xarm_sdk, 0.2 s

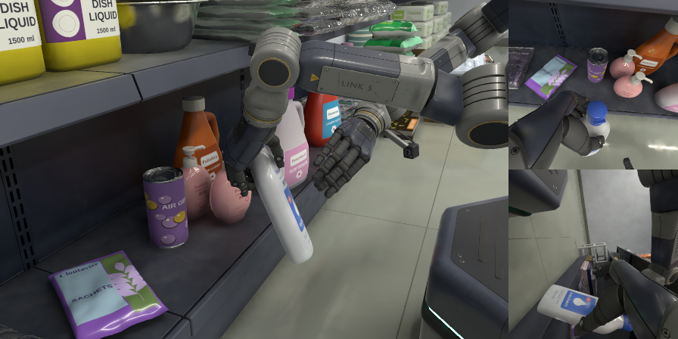R 440 24 168, 56 51 -66, -41 86 31, 96, tips 15 -12 123, 21 102 126, 4 106 126, -12 106 122, -28 102 103. L 541 56 196, -16 -61 -78, -83 -34 44, 39, tips 14 -19 124, 21 -72 125, 4 -74 126, -12 -73 122, -27 -88 110. Camera 223 730 487, 42 -83 -37, -90 -44 -2
right.set_servo_cartesian([439.8, 23.9, 167.6, 154.8, 43.2, -172.3])
right.set_gripper_position(850)
right.move_thumb(15.3, -12.3, 123.0)
right.move_index(21.4, 101.7, 125.5)
right.move_middle(3.9, 106.0, 125.6)
right.move_ring(-12.4, 105.8, 121.7)
right.move_little(-27.9, 102.4, 103.4)
left.set_servo_cartesian([540.8, 56.2, 196.1, 150.5, -26.7, -53.6])
left.set_gripper_position(346)
left.move_thumb(14.2, -18.7, 124.3)
left.move_index(20.8, -71.8, 125.2)
left.move_middle(3.9, -73.8, 125.6)
left.move_ring(-12.4, -72.9, 121.8)
left.move_little(-27.2, -87.9, 109.6)

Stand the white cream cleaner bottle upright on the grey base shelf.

right.set_servo_cartesian([411.1, -2.4, 188.1, 157.3, 40.5, -170.6])
right.move_thumb(15.3, -12.2, 123.0)
right.move_index(21.5, 105.2, 124.2)
right.move_middle(4.0, 106.3, 125.6)
right.move_ring(-12.3, 107.2, 121.4)
right.move_little(-28.2, 104.3, 102.5)
left.set_servo_cartesian([566.6, 67.0, 199.9, 157.9, -30.3, -53.3])
left.set_gripper_position(213)
left.move_thumb(17.5, -50.6, 115.2)
left.move_index(20.1, -53.7, 120.4)
left.move_middle(4.2, -62.7, 122.4)
left.move_ring(-12.6, -68.1, 120.8)
left.move_little(-27.8, -87.5, 109.9)
